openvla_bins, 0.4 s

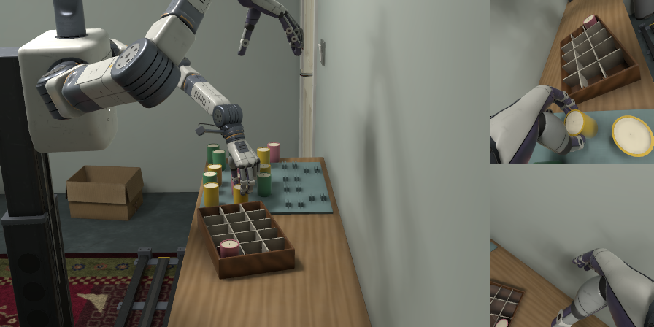R 51 -246 1354, 2 94 34, 100 -4 5, 96, tips 15 -12 123, 21 106 124, 4 106 125, -13 107 122, -28 104 102. L -12 71 1875, 2 94 35, -47 -30 83, 42, tips 15 -17 125, 24 -73 126, 7 -74 126, -10 -40 66, -21 -39 60. Base. Camera 786, -2 -94 -34

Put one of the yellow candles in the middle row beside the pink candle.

128 128 128 128 128 128 255 128 128 128 128 128 128 128 128 128 128 128 128 128 128 128 128 114 122 128 128 128 66 129 117 126 127 133 126 127 130 127 128 128 126 129 128 126 128 128 128
